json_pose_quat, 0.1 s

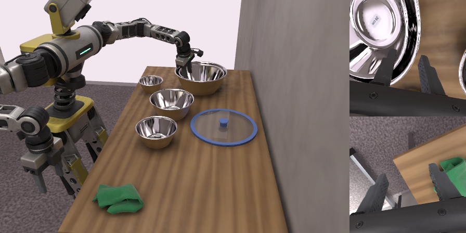R 232 -448 157, 0 0 -100, 4 100 0, 64. L 407 453 149, 8 29 -95, -27 -91 -30, 35. Base. Camera 771 -956 767, -25 82 -52, 96 29 0
{"right": {"position": [0.232, -0.448, 0.157], "rotation": [0.001, -0.019, -1.000, 0.001], "gripper": 0.064}, "left": {"position": [0.407, 0.453, 0.149], "rotation": [0.152, -0.978, 0.139, -0.018], "gripper": 0.035}, "base": [0.000, 0.000, 0.000]}

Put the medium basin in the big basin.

{"right": {"rotation": [0.001, -0.019, -1.000, 0.000]}, "left": {"position": [0.393, 0.439, 0.153], "rotation": [0.094, -0.992, 0.082, -0.023], "gripper": 0.037}}
